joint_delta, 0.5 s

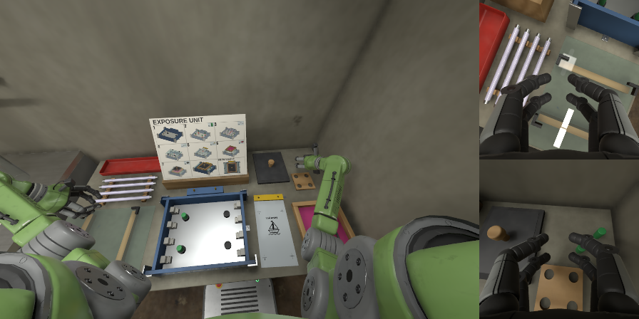R joints 30 -6 44 67 51 -83 75, 617 -382 97, 69 10 -72, 13 -99 -1, 31, tips 18 -23 146, 18 23 147, -18 24 146, -18 -23 147. L joints 57 19 66 17 87 -154 37, 413 542 170, 15 -40 -91, -93 -36 0, 25, tips 18 21 146, 18 -20 146, -18 -20 146, -18 20 146. Torso joints 746. Base. Camera 109 -5 767, 63 -5 -78, -8 -100 0

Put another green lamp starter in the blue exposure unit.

R518574451430444583499500i500500500m500500500r500500500 L500499501500500500500501t500500500i500500500m500500500r500500500
